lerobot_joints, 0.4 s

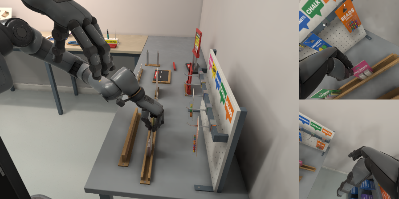R joints 96 42 -48 88 -112 102 -121, 540 22 486, 0 0 -100, 100 0 0, 96, tips 17 -13 122, 29 106 123, 6 107 125, -18 107 121. L joints 12 47 -23 111 20 -75 53, 580 306 117, 0 0 -100, -96 -28 0, 0, tips 17 -40 123, 24 -54 125, 6 -54 124, -13 -40 63. Torso joints 751. Base. Camera 809 -277 638, -32 78 -53, 92 39 1
{"right_j1.pos": 96.5, "right_j2.pos": 42.3, "right_j3.pos": -48.2, "right_j4.pos": 87.8, "right_j5.pos": -112.3, "right_j6.pos": 102.4, "right_j7.pos": -121.1, "right_grip.pos": 100, "right_thumb_x.pos": 16.8, "right_thumb_y.pos": -12.7, "right_thumb_z.pos": 121.9, "right_index_x.pos": 29.1, "right_index_y.pos": 106.0, "right_index_z.pos": 123.5, "right_middle_x.pos": 5.6, "right_middle_y.pos": 107.0, "right_middle_z.pos": 124.6, "right_ring_x.pos": -18.0, "right_ring_y.pos": 106.8, "right_ring_z.pos": 121.1, "left_j1.pos": 12.4, "left_j2.pos": 46.9, "left_j3.pos": -23.0, "left_j4.pos": 111.1, "left_j5.pos": 19.8, "left_j6.pos": -75.5, "left_j7.pos": 52.9, "left_grip.pos": 0, "left_thumb_x.pos": 16.6, "left_thumb_y.pos": -39.6, "left_thumb_z.pos": 123.1, "left_index_x.pos": 24.1, "left_index_y.pos": -53.7, "left_index_z.pos": 124.5, "left_middle_x.pos": 5.6, "left_middle_y.pos": -54.3, "left_middle_z.pos": 124.1, "left_ring_x.pos": -13.2, "left_ring_y.pos": -40.1, "left_ring_z.pos": 63.3, "t1.pos": 750.9, "forward.pos": 0.0, "left.pos": 0.0, "turn_left.pos": 0.0}

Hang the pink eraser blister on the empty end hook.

{"right_j1.pos": 96.5, "right_j2.pos": 42.3, "right_j3.pos": -48.2, "right_j4.pos": 87.9, "right_j5.pos": -112.3, "right_j6.pos": 102.4, "right_j7.pos": -121.1, "right_grip.pos": 100, "right_thumb_x.pos": 16.8, "right_thumb_y.pos": -12.7, "right_thumb_z.pos": 121.9, "right_index_x.pos": 29.1, "right_index_y.pos": 105.9, "right_index_z.pos": 123.5, "right_middle_x.pos": 5.6, "right_middle_y.pos": 107.0, "right_middle_z.pos": 124.6, "right_ring_x.pos": -18.0, "right_ring_y.pos": 106.8, "right_ring_z.pos": 121.1, "left_j1.pos": 13.9, "left_j2.pos": 47.8, "left_j3.pos": -21.2, "left_j4.pos": 112.9, "left_j5.pos": 22.1, "left_j6.pos": -78.6, "left_j7.pos": 52.1, "left_grip.pos": 0, "left_thumb_x.pos": 18.1, "left_thumb_y.pos": -49.0, "left_thumb_z.pos": 120.0, "left_index_x.pos": 24.1, "left_index_y.pos": -48.1, "left_index_z.pos": 122.5, "left_middle_x.pos": 5.6, "left_middle_y.pos": -51.0, "left_middle_z.pos": 122.8, "left_ring_x.pos": -13.2, "left_ring_y.pos": -40.6, "left_ring_z.pos": 58.8, "t1.pos": 751.0, "forward.pos": 0.1, "left.pos": 0.0, "turn_left.pos": 0.0}
